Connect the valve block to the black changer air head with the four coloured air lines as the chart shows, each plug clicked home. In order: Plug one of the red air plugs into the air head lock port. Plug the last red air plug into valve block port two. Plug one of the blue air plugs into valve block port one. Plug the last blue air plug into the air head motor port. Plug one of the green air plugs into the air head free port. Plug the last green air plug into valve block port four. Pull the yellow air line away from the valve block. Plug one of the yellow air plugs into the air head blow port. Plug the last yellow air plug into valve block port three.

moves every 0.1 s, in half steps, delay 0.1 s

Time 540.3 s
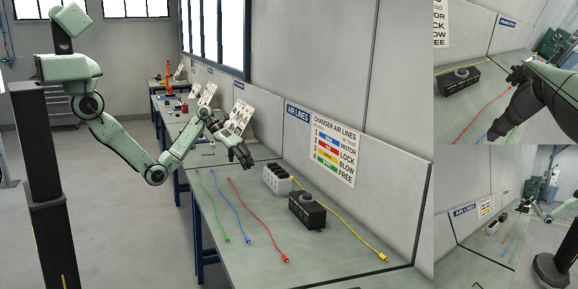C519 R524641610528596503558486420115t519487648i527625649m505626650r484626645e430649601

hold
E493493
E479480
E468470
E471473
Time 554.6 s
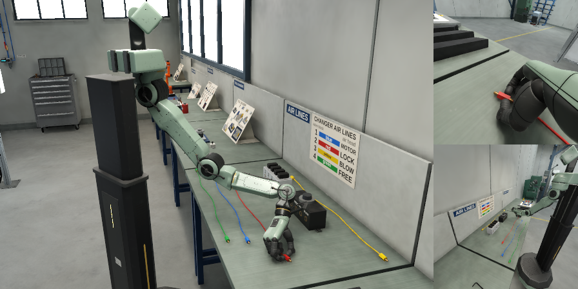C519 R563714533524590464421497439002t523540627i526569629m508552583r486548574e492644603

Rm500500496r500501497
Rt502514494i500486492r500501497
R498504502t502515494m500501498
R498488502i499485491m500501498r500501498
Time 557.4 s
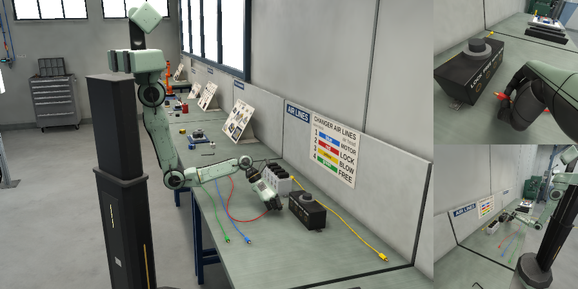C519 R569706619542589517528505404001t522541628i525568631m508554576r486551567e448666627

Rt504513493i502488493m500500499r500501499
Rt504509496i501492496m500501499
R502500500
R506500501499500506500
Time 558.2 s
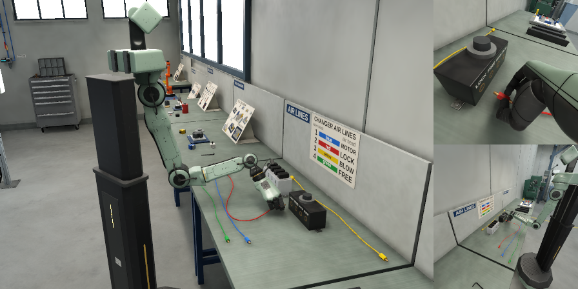C519 R571705619534593516528506404002t525540628i525568631m508554575r486552567e453665628

R516496503496500518500t501509496i501492496
R516494503497498516500t501510495i501491495
R516496503495498515500t501509496i501492496
R514496503495500513500
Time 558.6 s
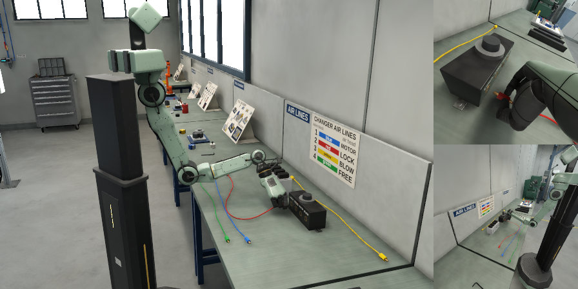C519 R574705620523597512528506404002t524540628i524568631m508554575r486552567e463662629

R512496502498500512500
hold
hold
hold
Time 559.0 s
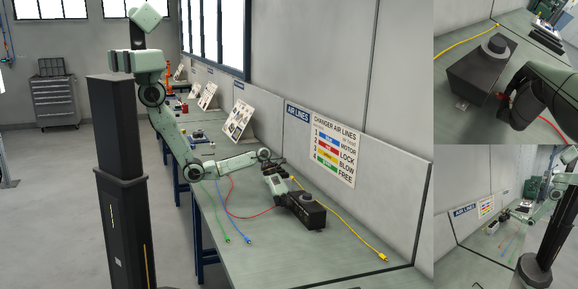C519 R576704621516598511528506404002t524540628i524568631m508554575r486552567e470660631

hold
R508498502
R513496505
R515498505
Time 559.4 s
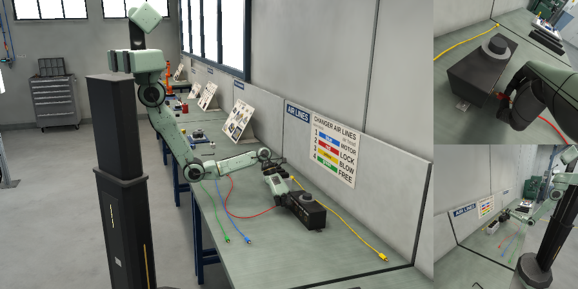C519 R577704621516598511528506404002t524540628i524568631m508554575r486552567e470659631

R514500503
R508498502
Rt502511494i502490495
Rt502513493i502488494
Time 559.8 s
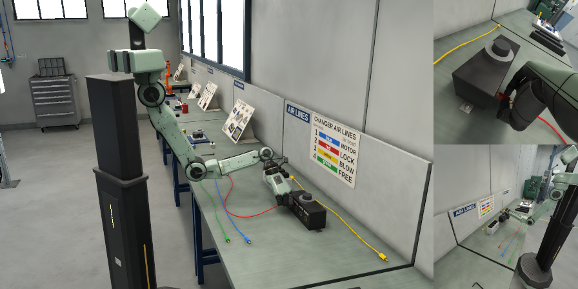C519 R579704621516598511528506404002t524540628i524568631m508554575r486552567e473658631

Rt503515492i503487492
R506500501500500498500t503518490i504484490
R519500506502500492500t503520489i504482489
R532502511503498484500
R530500511
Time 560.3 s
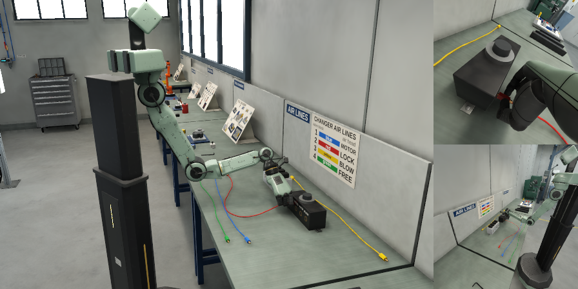C519 R580704621518598511527506404001t523541628i524568631m508554575r486552567e473658631

R519500508
R509498504t503519490i504481488
R502500502500498498500
R498500500
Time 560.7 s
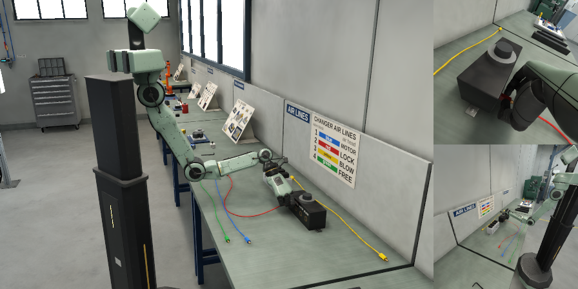C519 R582704622523597512528505404001t522541628i524568631m508554575r486552567e472659631

R496500499
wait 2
Rt501510495i502490494
Rt499500500i500499500
Rt500499500i500501500
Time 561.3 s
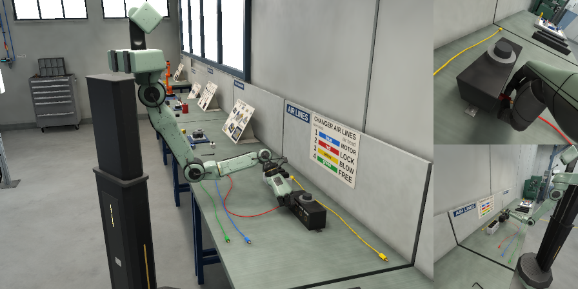C519 R581704622523596513529506404001t523541628i525568631m508554575r486552567e471659631

Rt500499500
Rt500499500i500501500
Rt500498500i500501500
Rt500496500i500503500
Rt500496500i499503500
Rt500498500i499503500
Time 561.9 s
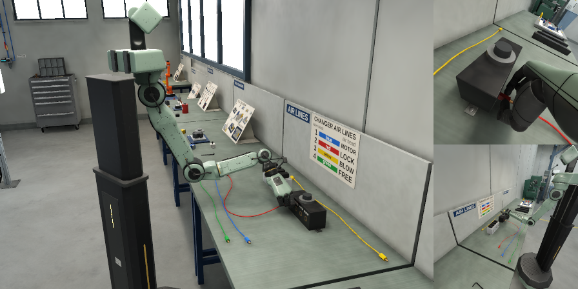C519 R581704622523596513529506405005t523538628i525571631m508554575r486552567e470659631

Rt500501500m500499505r500498504
R498490500t500503500i500501499m500499507r500497508
R496472499m500501508r500497508
R487458512500496498500t500501500i500501499m500500507r500498507
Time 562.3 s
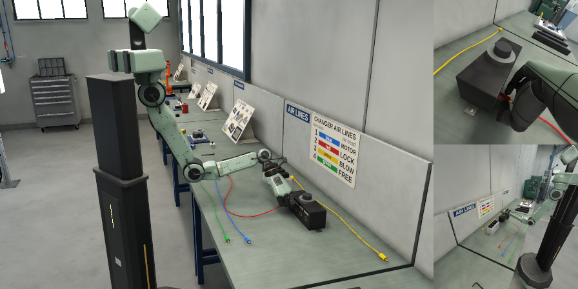C519 R581704622523596513529505405007t522537628i524574631m508553580r486550571e470659631

R473450533501490494500i500501500m500500507r500499505
R459460557502482490500t500498500i500502500m500500503
R449482577502474488500m500500502
R444498590505470487500t500497500i500503500m500500502r500500501
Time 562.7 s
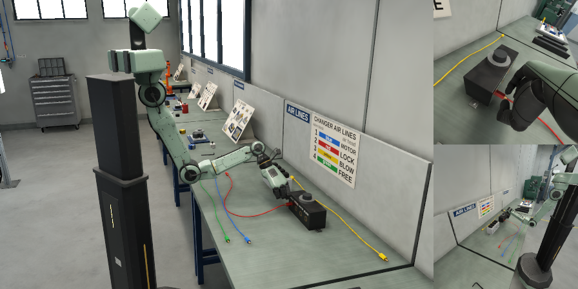C519 R576694629526595515537505407007t522538628i524575630m508553588r486548579e464662631

R444502592507468487500
R446502591507468487500t500497500i499503500
R446504593509468488500
R446504593508468490500t500497500i499502500
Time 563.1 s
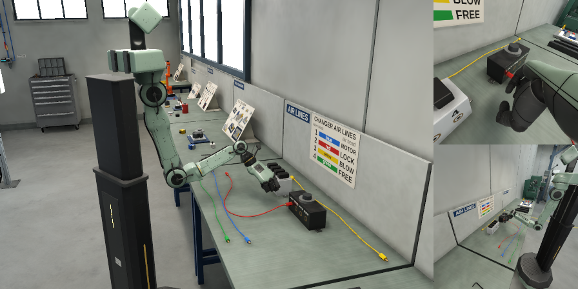C519 R563694648531592525557503418011t522535628i524578630m508553590r486548580e446666630

R446504593508468491500
R446508593508468491500t500498500i500502500
R446510591506468493500
R446510591503468495500t500499500
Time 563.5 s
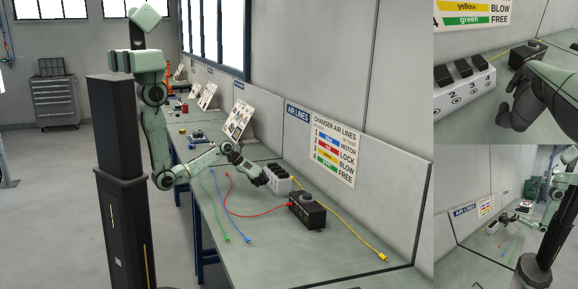C519 R551694669531588537575502434015t522532628i523580630m508553590r486548580e434668627

R446512593503468497500
R446516593502468498500t500499500i500501500
R448516593502468500500
R448518591500468500500
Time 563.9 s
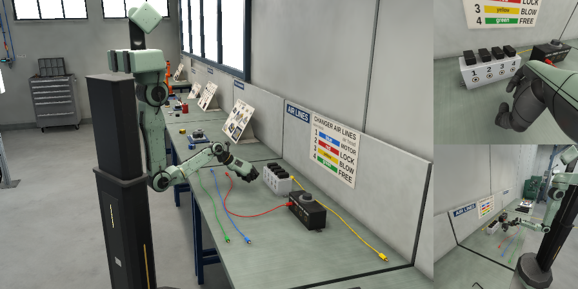C519 R539696687525587543587499451016t522532628i523581630m508553590r486548580e429668624

R446520591496466499500
R446520593496468501500
R448520593496468501500
R448520589496468499500
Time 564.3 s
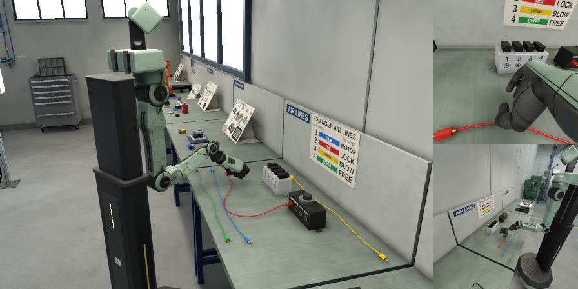C519 R525701709514588546597498475017t522531628i523582631m508553590r486548580e430668624

R452520584496470499500
R461516569498476502500
R471510549498484502500
R482506529500490500500
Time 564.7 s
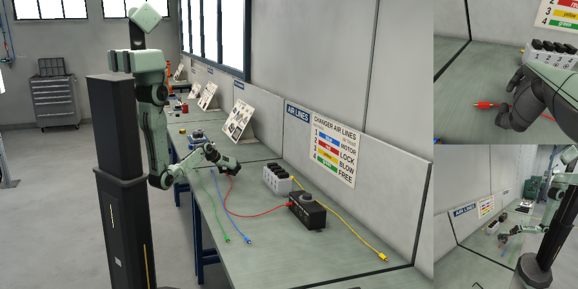C519 R514705726505590544600497496017t522531628i523582631m508553590r486548580e433668628

R493502513
hold
hold
R502508511500496500500
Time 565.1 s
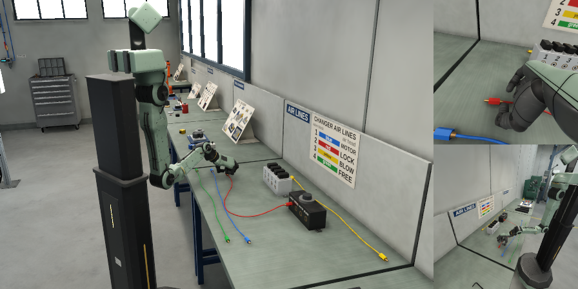C519 R512706730503590544600496500017t522531628i523582631m508553590r486548580e433668629

R504518521500494500500
R505528524500494500500
R502536519
R501532513500498500500
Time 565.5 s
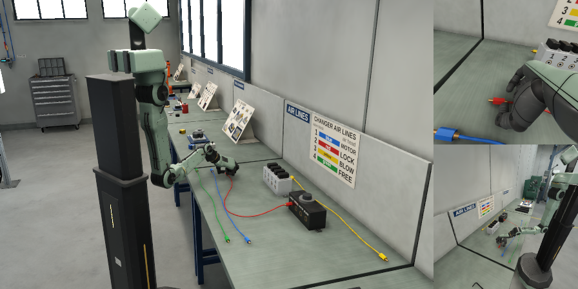C519 R512709734501590544600496504017t522531628i523582631m508553590r486548580e435667631

R499522506
R500510502
R498510500t500499501
hold
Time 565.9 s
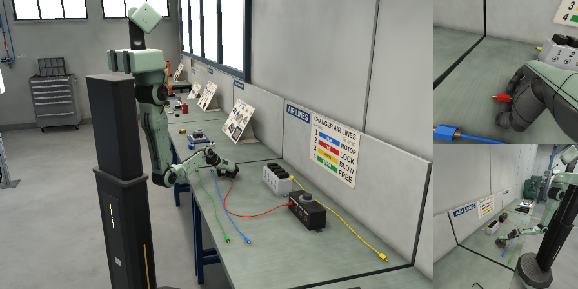C519 R512714735501590544600496505017t523532627i523582631m508553590r486548580e435667632

Rt499500502i500498500
R500508500t499503502i500495500
hold
Rt499503501i500495500
Rt499503501i500495500
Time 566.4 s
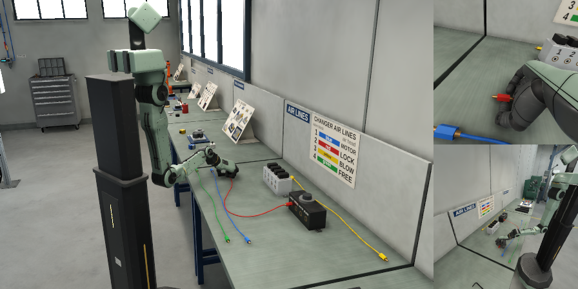C519 R512714735501590544600497505013t523533628i523578631m508553590r486548580e435667632

Ri501495500
Rt499502501i501495500
Rt499502501i501495500
Rt499503501i500495500
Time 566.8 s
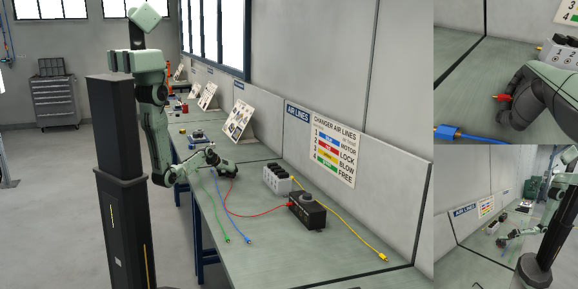C519 R512714736501590544600497505008t523536628i524573631m508553590r486548580e435667632

Rt499501501i500499500
Rt499506498i501494497m500500498r500500499
Rt500513494i503487492m500499496r500500496
Rt501519491i504482489
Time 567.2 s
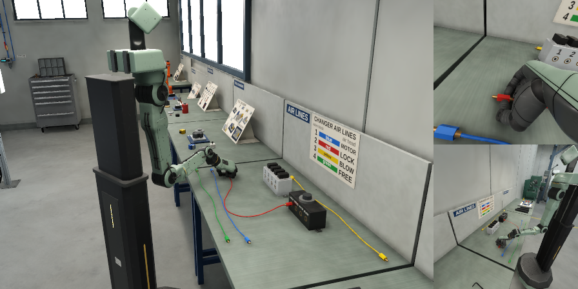C519 R512714736501590544600497505004t524538628i524570631m508553589r486548579e435667632

Rm500500496r500500496
Rt501520491i503483492m500500496r500500497
Rm500500496r500500497
Rm500500496r500501497
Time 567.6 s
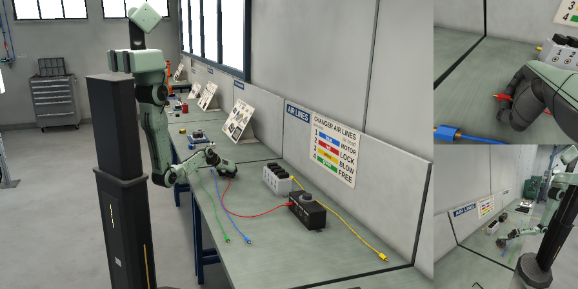C519 R512714736501590544600496505002t523539628i525567629m508552583r486548574e435667633

R498506498i503484491m500500496r500501497
R498492498
R501472496500502502500t501520489m500500497r500501497
R509452486500512502500t502518490i502485491m500501497r500501497
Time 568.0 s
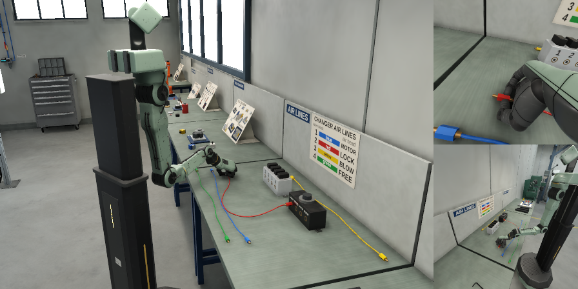C519 R512712735501590544600497505002t523539629i526568630m508552579r486549571e435667632

R518444473500522500500t502514492i501488493m500501497r500501497
R526448465500528502500t501509495i500492496m500501497r500501497
R531456460500534502500t501512494i502490495m500501498r500502498
R532460456500536502500t501513493i502488493m500501499
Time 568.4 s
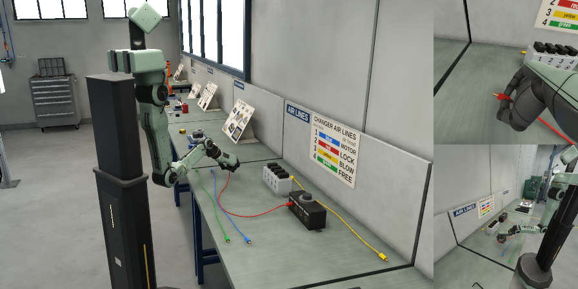C519 R517701729507590544599498487002t523540628i524568631m508554575r486551567e436667633

R532460456502538502500t501515492i503486492r500501500
R532462456500538502500t501517491i503485491m500500501r500500501
R532464456500538502500t502519490i504483489
R532472456500538502500
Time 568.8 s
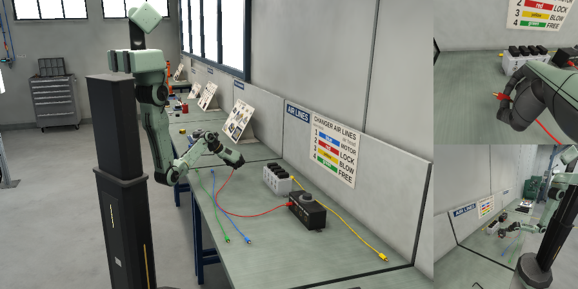C519 R525692720518589541592500460002t523540628i527568631m508554575r486552567e438667636

R534480456500536502500t502521489i502480488
R534490456502536502500
R532500456502538502500
R532510456500538500500
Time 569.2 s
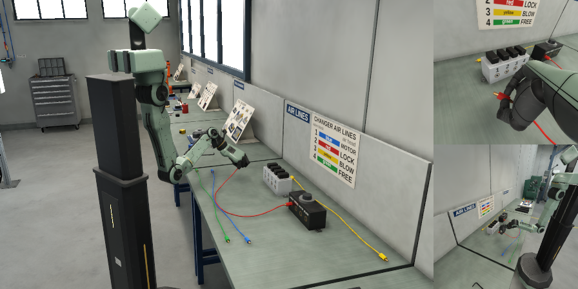C519 R532689710527589536577503436001t524541628i525568632m508554576r486552567e441666640

R532518456500538500500
R531522458502536502500t501518490i503481488
R531524458502536502500t502520489i504480487
R532526456500536500500
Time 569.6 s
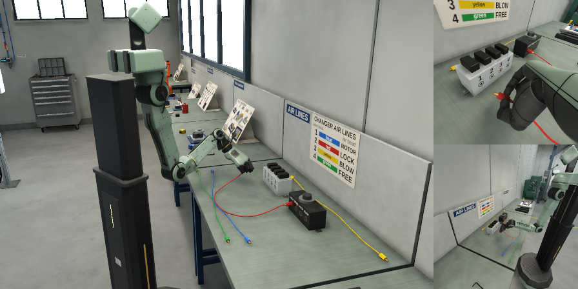C519 R539692701534589530559504419001t524541628i525568632m508554576r486552567e445665643

R531526458500536500500
R530532463502532500500
R531538470502528500500
R522540482500516500500
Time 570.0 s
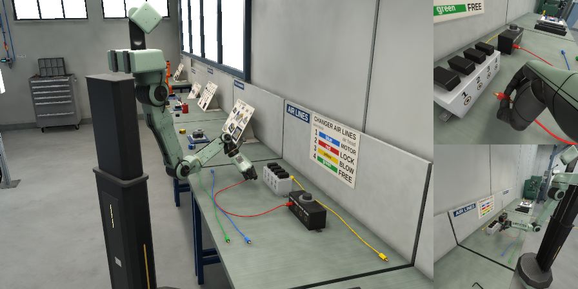C519 R547699692541589521535506407001t524541628i524568632m508554576r486552567e451663646

R513532497500506500500
R504518501
hold
R500500500t501518490i504481488
